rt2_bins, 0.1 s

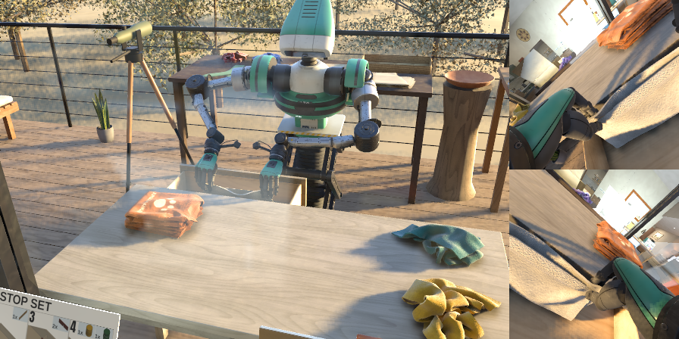R 502 -308 804, 25 1 -97, 97 4 25, 4, tips 17 36 125, 22 54 127, 3 56 126, -13 49 122, -28 49 109. L 499 -73 804, 24 -2 -97, -97 9 -24, 3, tips 15 -35 125, 22 -53 126, 4 -53 126, -13 -50 123, -28 -49 109. Base. Camera 2069 417 1733, -85 -29 -45, -30 95 -4

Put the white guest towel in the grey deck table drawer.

0 124 128 124 128 128 128 253 128 128 128 128 128 128 128 128 128 128 128 128 128 128 128 124 128 124 128 128 128 255 128 128 128 128 128 128 128 128 128 128 128 128 128 128 128 128 128 128
